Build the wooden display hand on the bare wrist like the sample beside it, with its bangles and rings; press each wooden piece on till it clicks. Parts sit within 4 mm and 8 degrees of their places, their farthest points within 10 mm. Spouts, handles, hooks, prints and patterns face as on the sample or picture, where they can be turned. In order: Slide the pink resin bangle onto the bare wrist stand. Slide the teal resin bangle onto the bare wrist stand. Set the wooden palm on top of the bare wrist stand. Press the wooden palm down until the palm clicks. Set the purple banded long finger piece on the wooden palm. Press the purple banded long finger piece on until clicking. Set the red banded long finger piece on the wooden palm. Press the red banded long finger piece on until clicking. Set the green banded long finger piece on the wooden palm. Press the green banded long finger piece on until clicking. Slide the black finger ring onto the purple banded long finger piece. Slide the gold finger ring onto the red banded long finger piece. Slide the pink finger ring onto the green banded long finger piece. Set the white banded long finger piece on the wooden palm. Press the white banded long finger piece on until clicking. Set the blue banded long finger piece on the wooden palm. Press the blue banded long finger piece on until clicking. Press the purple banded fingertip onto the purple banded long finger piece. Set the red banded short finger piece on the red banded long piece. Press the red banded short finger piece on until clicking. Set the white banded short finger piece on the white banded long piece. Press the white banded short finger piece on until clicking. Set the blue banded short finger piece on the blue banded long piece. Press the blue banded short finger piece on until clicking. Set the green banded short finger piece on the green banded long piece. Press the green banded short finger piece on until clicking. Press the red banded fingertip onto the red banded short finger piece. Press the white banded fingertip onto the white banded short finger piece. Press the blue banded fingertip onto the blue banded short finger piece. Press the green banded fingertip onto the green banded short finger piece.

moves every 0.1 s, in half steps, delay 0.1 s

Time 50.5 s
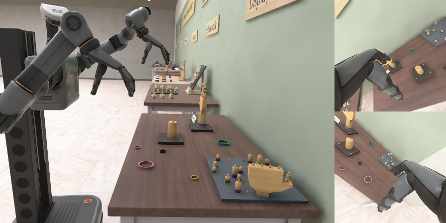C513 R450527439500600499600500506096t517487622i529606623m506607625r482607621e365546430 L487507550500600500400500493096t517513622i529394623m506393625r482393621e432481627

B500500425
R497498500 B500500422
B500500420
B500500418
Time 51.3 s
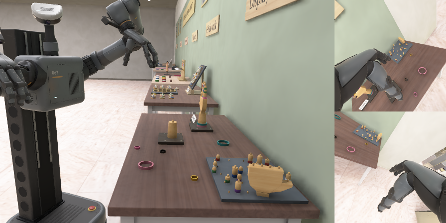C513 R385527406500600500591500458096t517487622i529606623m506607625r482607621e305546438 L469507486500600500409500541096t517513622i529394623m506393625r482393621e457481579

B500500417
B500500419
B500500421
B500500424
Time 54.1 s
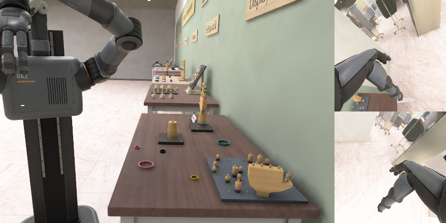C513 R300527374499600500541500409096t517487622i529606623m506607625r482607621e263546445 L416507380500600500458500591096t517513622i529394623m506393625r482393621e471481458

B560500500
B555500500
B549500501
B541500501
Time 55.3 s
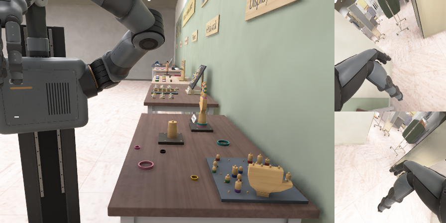C513 R320527338500600500544500410096t517487622i529606623m506607625r482607621e280546409 L436507347500600500455500589096t517513622i529394623m506393625r482393621e487481431

B500500539
L503498503 B500500545
B500500550
B500500556
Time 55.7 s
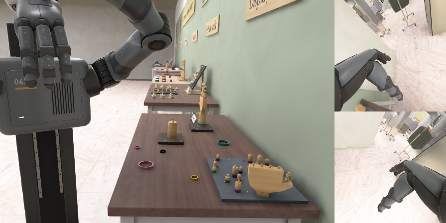C513 R338527330499600500555500416096t517487622i529606623m506607625r482607621e290546395 L452507355500600500444500583096t517513622i529394623m506393625r482393621e493481445

L501500501 B500500562
B500500567
R501498501 B500500571
L501500501 B500500574
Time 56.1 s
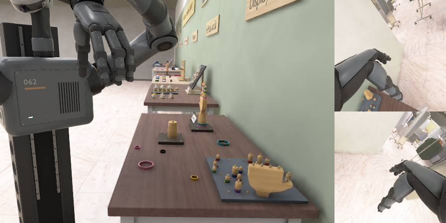C513 R367527324500600500570500429096t517487622i529606623m506607625r482607621e308546377 L474507369500600500429500571096t517513622i529394623m506393625r482393621e496481467

R501500501 B500500578
B500500581
R501500501 B500500583
B500500583
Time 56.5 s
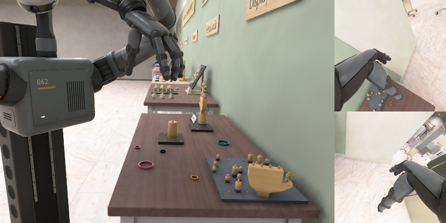C513 R403527323500600500585500447096t517487622i529606623m506607625r482607621e334546361 L496507393500600500415500552096t517513622i529394623m506393625r482393621e495481494

B500500583
B500500583
B500500582
B500500580
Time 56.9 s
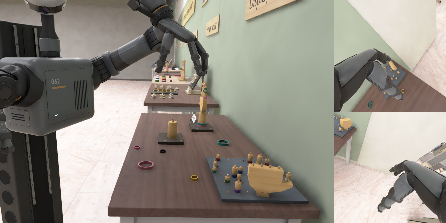C513 R441527332500600499595500470096t517487622i529606623m506607625r482607621e363546351 L513507423500600500404500529096t517513622i529394623m506393625r482393621e486481520

B500500578
B500500575
B500500571
B500500566
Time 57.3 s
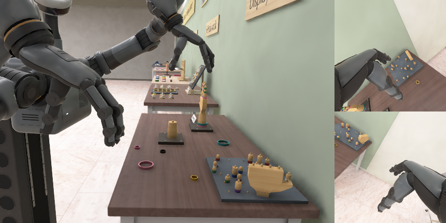C513 R472527349500600499600500493096t517487622i529606623m506607625r482607621e392546349 L521507454500600500400500506096t517513622i529394623m506393625r482393621e473481542

B500500561
B500500555
R499500499 B500500549
B500500543
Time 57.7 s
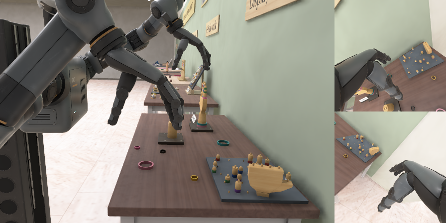C513 R494527367500600499599500512096t517487622i529606623m506607625r482607621e414546352 L523507479500600500401500487096t517513622i529394623m506393625r482393621e460481556

B500500536
R499498499 L500500497 B500500529
B500500522
R499500499 B500500515
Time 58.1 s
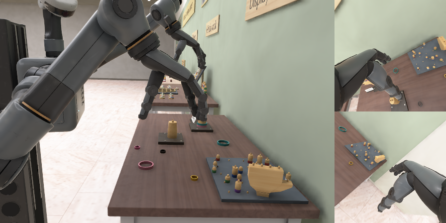C513 R504527378500600499598500522096t517487622i529606623m506607625r482607621e425546355 L521507493500600499403500477096t517513622i529394623m506393625r482393621e452481562

R497500497 L500498497 B500500508
hold
L499500499
hold
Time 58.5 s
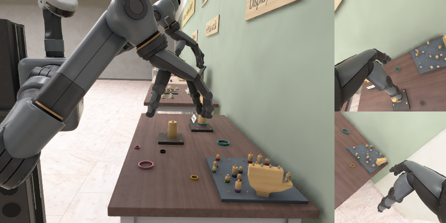C513 R506527381500600499597500524096t517487622i529606623m506607625r482607621e427546356 L521507496500600500403500475096t517513622i529394623m506393625r482393621e451481563

R500500500
hold
hold
L493514493t500497501i500503501m500503500r500503500
L485532486500502500500t500492502i499508501m500509500r501509500
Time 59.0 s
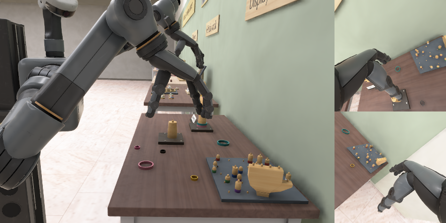C513 R506527380500600499597500524096t517487622i529606623m506607625r482607621e426546356 L521507496500600500403500475096t517513622i529394624m506393625r482393621e451481563

L476550478500504500500t500489501i499511501m500512500r501512500
L469566474500504500500t500489501i499512500m500512500r501512500
L465578470500506500500t500496500i500501500m500501500r500505500
L460584466500508500500t500486501i500507501m500503500r500505500
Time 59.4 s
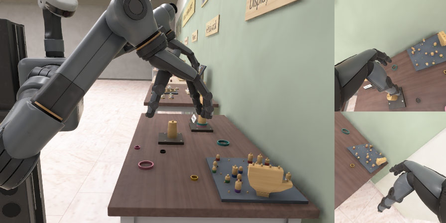C513 R506527380500600499597500524096t517487622i529606623m506607625r482607621e426546356 L515520490500600500403500478078t517501624i528407625m506406625r483406621e452485565

L460586464500508500500t500497500i500503500m500503500
L462584465500506500500t500490500i499507500
L459586465500506500500t500503499i500498499m500502500
L459584465499508499500t500496500i500502500m500502500
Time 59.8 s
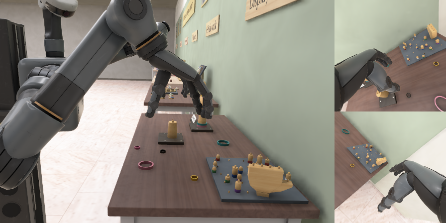C513 R506527380500600499597500524096t517487622i529606623m506607625r482607621e426546356 L506538482500600500401500483066t517493624i527412625m506408625r483409621e455491563

L460586464500510500500t500505500i500498500m500501500
L462584465500508500500t500503500
L462584465500508500500
L460586466501508499500
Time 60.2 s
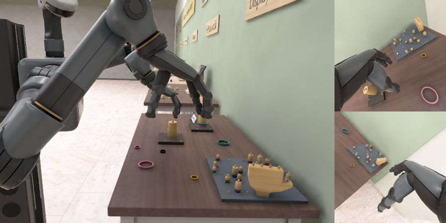C513 R506527380500600499597500524096t517487622i529606623m506607625r482607621e426546356 L498557474501600500401501490070t517496624i528410625m506409625r484410621e460497559

L460586466501506499500
L459584465499506499500
L463580466499506499500
L466572469500506500500
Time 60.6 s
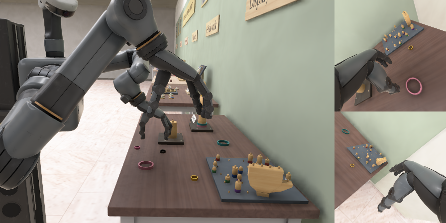C513 R506527380500600499597500524096t517487622i529606623m506607625r482607621e426546356 L489576466502600500400502495071t517497624i528410625m506409625r484410621e465505550

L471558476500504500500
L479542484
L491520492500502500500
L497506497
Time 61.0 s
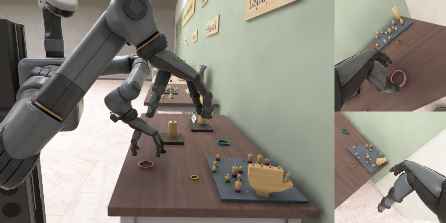C513 R506527380500600499597500524096t517487622i529606623m506607625r482607621e426546356 L483588462502600500400502497071t517497624i528410625m506409625r484410621e466510544

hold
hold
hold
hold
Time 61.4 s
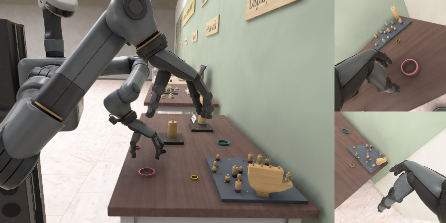C513 R506527380500600499597500524096t517487622i529606623m506607625r482607621e426546356 L483588462502600500400502498071t517497624i528410625m506409625r484410621e466510544

hold
L500486503t500501500i500499500m500499500r500499500
L500474508
L499474518
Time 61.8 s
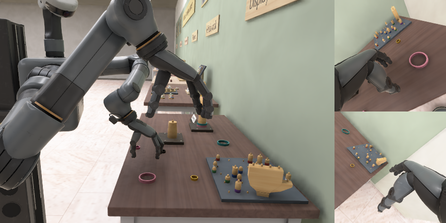C513 R506527380500600499597500524096t517487622i529606623m506607625r482607621e426546356 L484586462502600500400502498071t517497624i528409625m506409625r483409621e466508546

L498480523
L499488516
hold
L500500500
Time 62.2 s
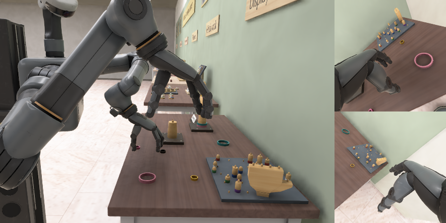C513 R506527381500600499597500524096t517487622i529606623m506607625r482607621e426546356 L483583466502600500400502498072t517497624i528409625m506409625r483409621e465506549

L500500500
L500500497i500501500m500501500
L501502484t500497500
L504506466t500499500
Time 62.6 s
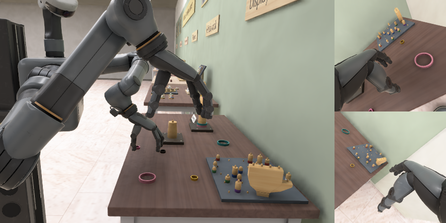C513 R506527381500600499597500524096t517487622i529606623m506607625r482607621e426546356 L483583465502600500400502498072t517497624i528409625m506409625r483409621e465506548

L507512444t500496500i500502500m500501500e512522449
L510518427t500501500i500500499m500499500
L509520419499500499500m500499500r500501500
L509516419i500499500m500499500
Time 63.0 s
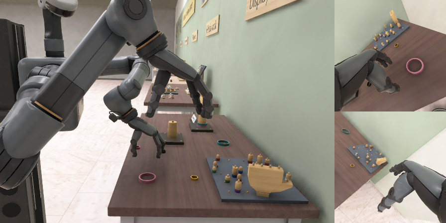C513 R506527380500600499597500524096t517487622i529606623m506607625r482607621e426546356 L485586452501600501400501498069t517495624i527411625m506409625r483409621e468511533

L507512433
L505510453m500501500
L503506476
hold
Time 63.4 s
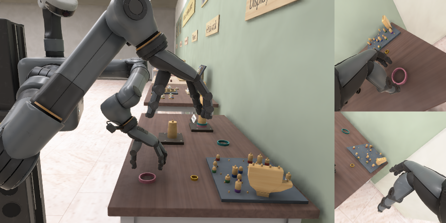C513 R506527380500600499597500524096t517487622i529606623m506607625r482607621e426546356 L487589438502600500400502498071t517497624i528410625m506409625r484410621e467514523

hold
hold
hold
hold
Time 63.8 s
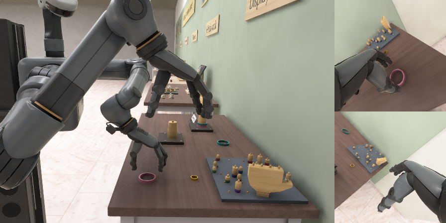C513 R506527380500600499597500524096t517487622i529606623m506607625r482607621e426546356 L487589438502600500400502498071t517497624i528410625m506410625r484410621e467514523

L499508501500498500500
L499516501
L499522501
L500524500t500499500i500503500m500503500r500503500
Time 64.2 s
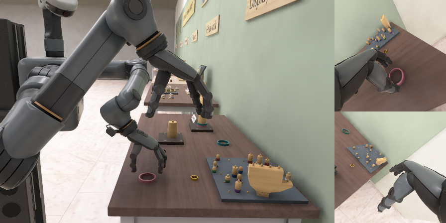C513 R506527380500600499597500524096t517487622i529606623m506607625r482607621e426546356 L487592438502600500400502497071t517497624i528410625m506410625r484410621e467515522

L500524500t500493500i499508500m500508500r501508500
L500524500t500490500i499512500m500512500r501512500
L500518500t500490500i499510500m500506500r501506500
L500510500t500497500i500505500m500505500r500505500
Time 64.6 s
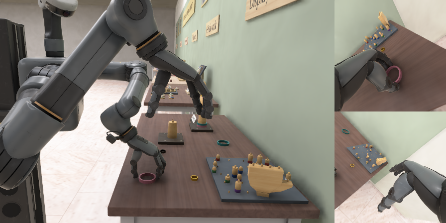C513 R506527380500600499597500524096t517487622i529606623m506607625r482607621e426546356 L487597438502600500400502497053t517489624i527420625m506419625r484420621e467518521

L499506501t500501500i500501500m500501500r500505500
L499506501t501497500i500502500m500502500
Lt501492499i500504499m500502499
L499508501i500505499
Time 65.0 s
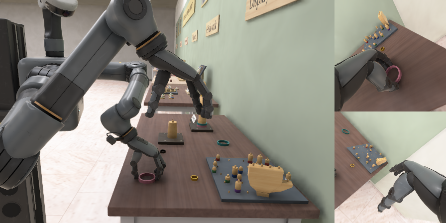C513 R506527381500600499597500524096t517487622i529606623m506607625r482607621e426546356 L487597438502600500400502497052t517489624i527420625m506420624r485424621e467518521

Lt501490499i499507499m500504499r500503500
Lm500505500
L501506501
hold
L500504500
L500502500
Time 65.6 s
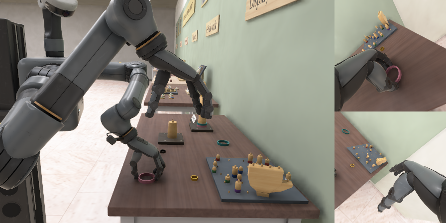C513 R506527380500600499597500524096t517487622i529606623m506607625r482607621e426546356 L487597438502600500400502497051t516489623i526421624m506421625r485427621e467518521

L500498500
L500490503e502500507
L502474510e505492515
L504462522
L512458546
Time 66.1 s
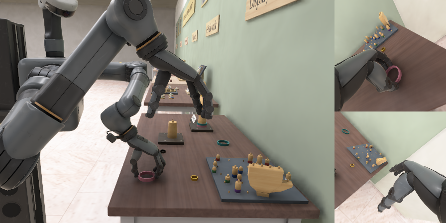C513 R506527380500600499597500524096t517487622i529606623m506607625r482607621e426546356 L487593440502600500400502497051t517489623i526421624m506421625r485427621e467516524

L517460570
L521460587
L521462593
L523464594
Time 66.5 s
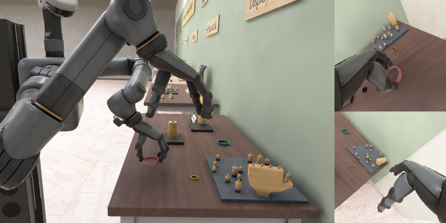C513 R506527380500600499597500524096t517487622i529606623m506607625r482607621e426546356 L491584456503600500400502497051t517489623i526421624m506421625r485427621e466508543

L521468595e473480597
L521470595
L523472597
L523472597
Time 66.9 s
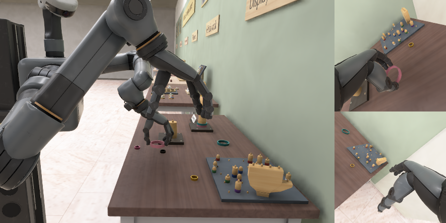C513 R506527380500600499597500524096t517487622i529606623m506607625r482607621e426546356 L495577477503600500400503497051t517489623i526421624m506421625r485427621e459503564

L523472597
L525474597
L524476598
L523476597
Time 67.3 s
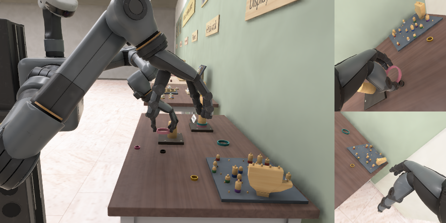C513 R506527380500600499597500524096t517487622i529606623m506607625r482607621e426546356 L501571499503600500400503497051t517489623i526421624m506421625r485427621e445500582

L523478597
L524480598
L524482598
L523488594
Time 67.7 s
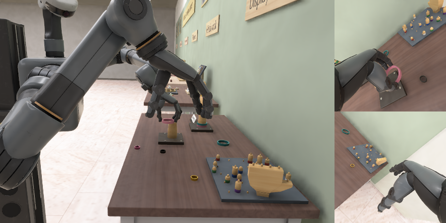C513 R506527380500600499597500524096t517487622i529606623m506607625r482607621e426546356 L506567521503600500400503497051t517489623i526421624m506421625r485427621e429499593

L521496584
L515508560
L509518535
L503514514
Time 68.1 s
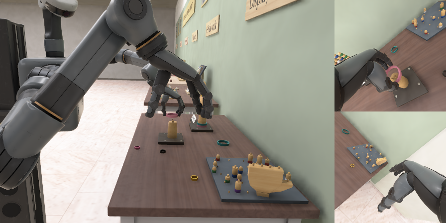C513 R506527381500600499597500524096t517487622i529606623m506607625r482607621e426546356 L509567537502600500400502497051t517489623i526421624m506421625r485427621e421500598

hold
hold
hold
L503502500
L506504500
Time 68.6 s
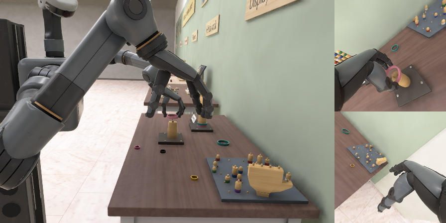C513 R506527380500600499597500524096t517487622i529606623m506607625r482607621e426546356 L509568538502600500400502497051t517489623i526421624m506421625r485427621e422500598

L504510501
L500514500
L499522499
L499532499
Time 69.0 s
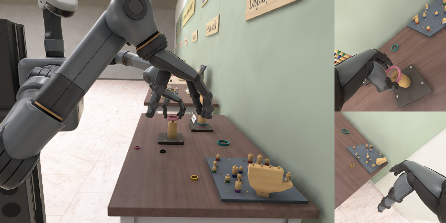C513 R506527380500600499597500524096t517487622i529606623m506607625r482607621e426546356 L510571538502600500400502497051t517489623i526421624m506421625r485427621e423502597

L500554500
L501574501e521524495
L500580500e521524495
L500572500
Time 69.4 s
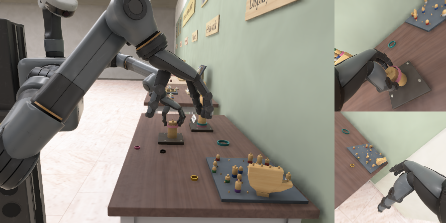C513 R506527380500600499597500524096t517487622i529606623m506607625r482607621e426546356 L510584538502600500400502497051t517489623i526421624m506421625r485427621e426506597

L500548500
L500522500
L499508499
L500504500
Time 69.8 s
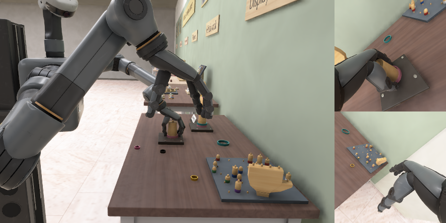C513 R506527380500600499597500524096t517487622i529606623m506607625r482607621e427546356 L510593538502600500400502497051t517489623i526421624m506421625r485427621e428510596

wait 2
L499502501t501492500i500504500m500503499
L499504501t500497500i500501500m500501500
Lt500501500i500499500m500499500r500499500
L500502500t500502500i500499500m500499500r500498500
L500500500t500502500i500498500m500498500r500497500
L500496500t500503500i500498500m500497500r500497500
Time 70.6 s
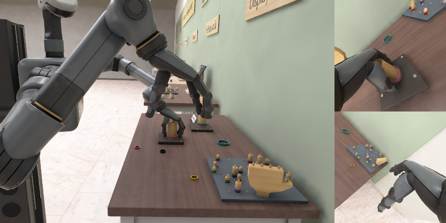C513 R506527380500600499597500524096t517487622i529606623m506607625r482607621e427546356 L510593538502600500400502497054t517490623i527419624m506419625r485425621e428510596

L500480500t500506500i501494500m500493500r499493500
L500460500i501493500m500493500r499487500
L499440499t500503500
L499424501
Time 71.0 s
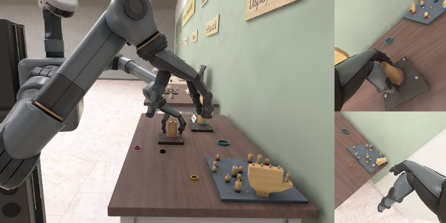C513 R506527380500600499597500524096t517487622i529606623m506607625r482607621e427546356 L510585538502600500400502497067t517496623i527413624m506412625r484414621e426506597

L499410501
L502404504499496501500
L508410518499488501500
L514420538500480503500
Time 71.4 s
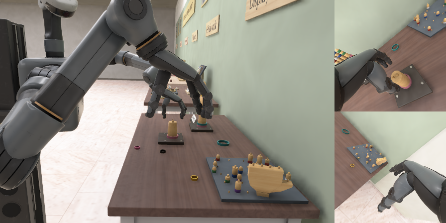C513 R506527380500600499597500524096t517487622i529606623m506607625r482607621e427546356 L511565540502600500400502493067t517496623i527412624m506412625r484412621e421500598

L524438560500474503500
L532454578500470500500e490484499
L535466589500468500500e493486499
L535476592500466500500
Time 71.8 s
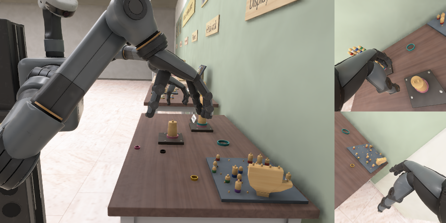C513 R506527380500600499597500524096t517487622i529606623m506607625r482607621e426546356 L517554556501600500404501471067t517496623i527412624m506412625r484412621e418496598

L535486592499466501500
L537490593500468503500
L535492589501472501500
L531496582500476500500
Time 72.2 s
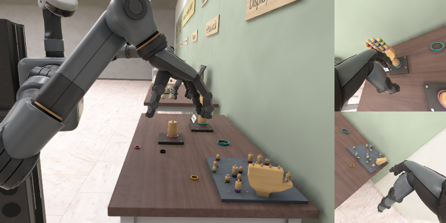C513 R506527381500600499597500524096t517487622i529606623m506607625r482607621e426546356 L524551576500600499414499449067t517496623i527412624m506412625r484412621e420497597

L524498565500482500500
L518498546501488499500
L508498524501494499500
hold
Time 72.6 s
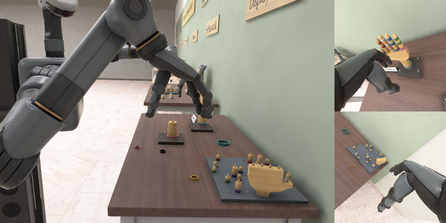C513 R506527381500600499597500524096t517487622i529606623m506607625r482607621e426546356 L528551587500600499420499440067t517496623i527412624m506412625r484412621e422498597

L500498500
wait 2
R501500501
R505502507503500500500
R512504514504498501500e511504502
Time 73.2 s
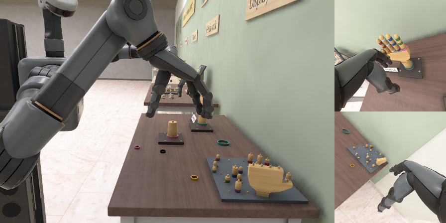C513 R506527381500600500597500524096t517487622i529606623m506607625r482607621e427546356 L528551587500600499420500440067t517496623i527412624m506412625r484412621e422498597

R518506522506496500500e522506506
R522508529508496500500e523508507
R529510537510496501500e526506507
R532512545511494502500e532506510 L500500500
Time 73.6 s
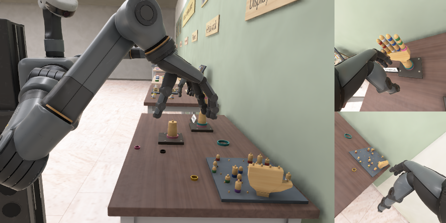C513 R511529388499600506596499527096t517487622i529606623m506607625r482607621e432547357 L528551587500600500420500440067t517496623i527412624m506412625r484412621e422498597

R536512555514494502500e537508513
R541512562514494502500e543508515
R543512572514492502500e546506518
R542510582516490504500e551504522
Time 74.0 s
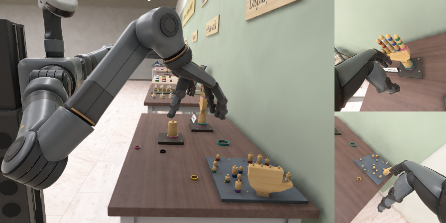C513 R520532402496599516595498532096t517487622i529606623m506607625r482607621e441548361 L528551587500600500420500440067t517496623i527412624m506412625r484412621e422498597

R539508590514490505500e556500524
R540508599514490505500e558498526
R539508606514490505500e558494529
R535506613512490505500e559492533
